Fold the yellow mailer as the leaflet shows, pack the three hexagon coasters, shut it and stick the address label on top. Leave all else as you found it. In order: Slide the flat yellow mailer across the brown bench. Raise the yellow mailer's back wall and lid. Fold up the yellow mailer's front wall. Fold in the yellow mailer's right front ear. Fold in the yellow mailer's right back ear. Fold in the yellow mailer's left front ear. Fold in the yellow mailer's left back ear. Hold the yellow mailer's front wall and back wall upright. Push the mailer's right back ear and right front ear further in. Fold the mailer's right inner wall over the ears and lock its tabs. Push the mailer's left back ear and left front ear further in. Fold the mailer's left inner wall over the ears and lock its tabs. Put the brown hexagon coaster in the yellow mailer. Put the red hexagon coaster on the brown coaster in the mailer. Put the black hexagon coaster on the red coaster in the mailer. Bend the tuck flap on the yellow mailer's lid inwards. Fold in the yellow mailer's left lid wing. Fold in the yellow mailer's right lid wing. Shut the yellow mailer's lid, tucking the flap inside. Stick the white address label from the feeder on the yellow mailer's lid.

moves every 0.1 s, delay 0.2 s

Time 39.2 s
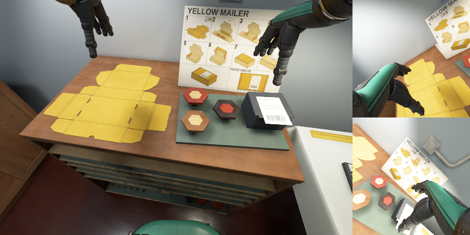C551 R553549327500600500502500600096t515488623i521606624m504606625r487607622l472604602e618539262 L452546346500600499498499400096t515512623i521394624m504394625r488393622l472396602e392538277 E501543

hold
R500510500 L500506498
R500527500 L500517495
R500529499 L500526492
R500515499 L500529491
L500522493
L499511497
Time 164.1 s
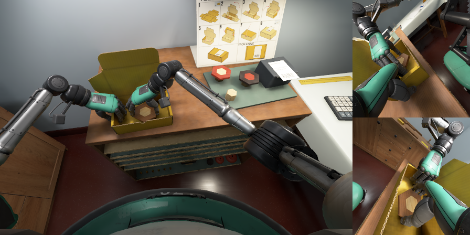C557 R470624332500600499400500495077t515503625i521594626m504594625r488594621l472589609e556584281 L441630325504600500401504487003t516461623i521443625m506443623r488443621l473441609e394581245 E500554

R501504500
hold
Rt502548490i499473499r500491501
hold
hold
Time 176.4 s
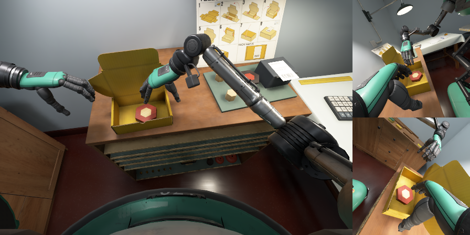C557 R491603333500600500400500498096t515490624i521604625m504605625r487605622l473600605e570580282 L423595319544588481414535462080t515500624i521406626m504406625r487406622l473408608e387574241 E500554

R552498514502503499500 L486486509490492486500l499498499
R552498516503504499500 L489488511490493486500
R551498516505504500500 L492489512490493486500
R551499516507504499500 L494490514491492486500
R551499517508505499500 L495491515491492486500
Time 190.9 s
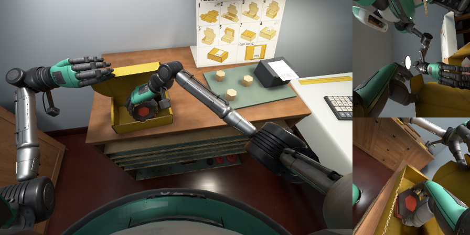C557 R469622333497600503400497495077t513505625i522597626m505597626r488593619l473593608e556584281 L446583339577528558438553557059t516488626i520415628m504414627r487413624l472413609e417595253 E500554

R502511499 L494496504481498495500t499518494i500493498m500494499l500495498
L493496504482498494500t499514495i500499500r500496499
L493497504482497494500t498509496
L492498504481497494500t498505498
L490498504481497494500t499500499l500498499
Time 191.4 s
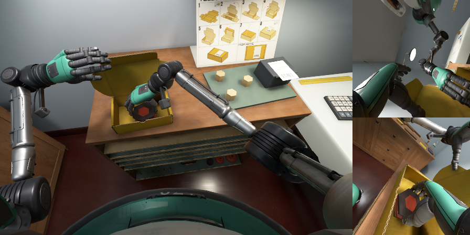C557 R469622333497600503400497495077t513505625i522597626m505597626r488593619l473593608e556584281 L443581340578540548442576531096t516519620i521394624m504394625r487393622l472397603e415594252 E500554

L488498504482497494500t501497501
L487498504482497493500t501495502
L487498503482497493500t500494503
L486498503482497494500t501495503
L486499503482496494500t499497502
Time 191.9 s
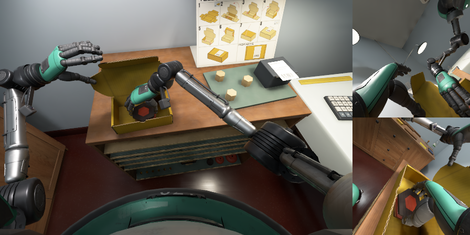C557 R469622333497600503400497495077t513505625i522597626m505597626r488593619l473593608e556584281 L438580341581545539450587504096t516517621i521394624m504394625r488393621l472396602e413593251 E500554

L488499503482496493500
L491500502483496493500
L493500502483495494500t499500500
L495502501482494494500
L496503500482494494500
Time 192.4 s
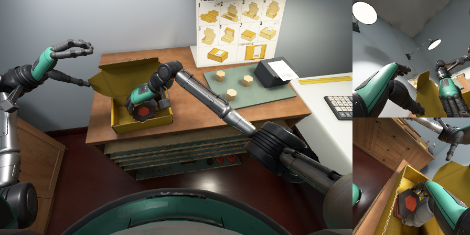C557 R469622333497600503400497495077t513505625i522597626m505597626r488592619l473593608e556584281 L432580341584546530461588473096t516512623i521394624m504394625r488393621l472396602e411593249 E500554

L497504500483494494500
L497505500483494494500
L497507500482494494500
L498509500482494494500
L498509499483493494500
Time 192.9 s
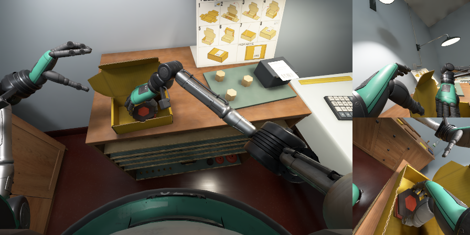C557 R469622333497600503400497495077t513505625i522597626m505597626r488593619l473593608e556584281 L431581340586546524475578442096t515512623i521394624m504394625r488393621l472396602e409594242 E500554

L498510499483493495500
L498511498483493495500
L499512498483493495500
L499513498483492495500
L500514498483492495500
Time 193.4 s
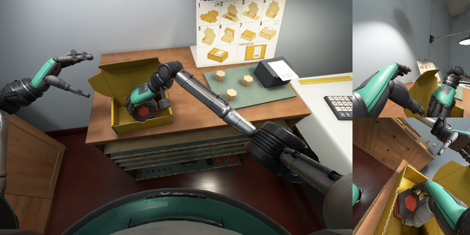C557 R469622333497600503400497495077t513505625i522597626m505597626r488593619l473593608e556584281 L430586339587544521490558419096t515512623i521394624m504394625r488393621l472396602e408594234 E500554

L500514497483492495500
L500515496483492495500
L500515496483492495500
L501516496483492496500
L502516496483492496500
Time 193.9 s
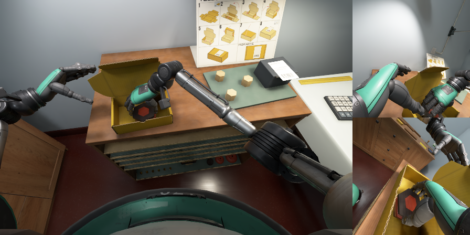C557 R469622333497600503400497495077t513505625i522597626m505597626r488593619l473593608e556584281 L430593336588542520507531405096t515512623i521394624m504394625r488393621l472396602e406592225 E500554

L502516495483491496500
L501515493484492497500
L502510484489495500500
L504504475495498504500
L512500471497500510500
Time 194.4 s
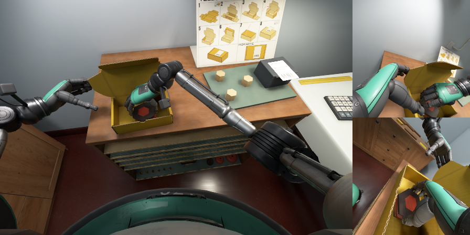C557 R469622333497600503400497495077t513505625i522597626m505597626r488593619l473593608e556584281 L431600333588543521522502403096t515512623i521394624m504394625r488393621l472396602e402588217 E500554

L522499474496500514500
L531499482496500516500
L535500491496501516500
L535500502496499514500i502504502
L532500511497496511500i502505502
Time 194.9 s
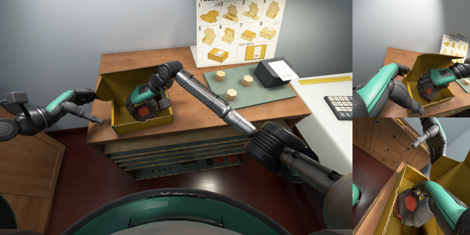C557 R470622333497600503400497495077t513505625i522596626m505597626r488592619l473593608e556584281 L439601320576562519525500403096t515512623i519391623m504393625r488393621l472396602e400582204 E500554

L527501516498493507500i503505502
L522501518499491503500
L516500520500490500500
L512500521500490500500
L508500521500491500500i501498499
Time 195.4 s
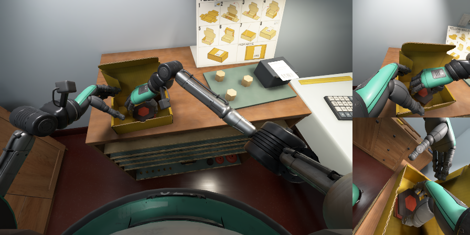C557 R469622333497600503400497495077t513505625i522597626m505597626r488592619l473593608e556584281 L453601327564572526537500407096t515512623i521397625m504393625r488393621l472396602e405590214 E500554

L504500519500492500500
L501500512500495500500i500496499
L499501504
L497501489500503500500i500496499
L493501475500506500500i500496498
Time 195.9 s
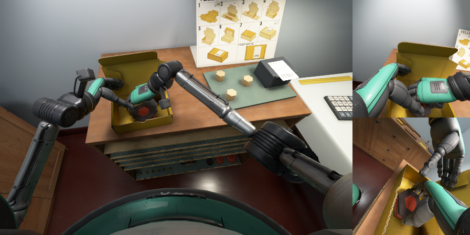C557 R469622333497600503400497495077t513505625i522597626m505597626r488592619l473593608e556584281 L456601334561572533547500412096t515512623i522397625m504394625r488393621l472396602e412595220 E500554

L484501466500509499500
L476502465500511498500i499498499
L470502471502510493500i499496498
L468501479504507489500i500496499
L477501490503503491500i500498499
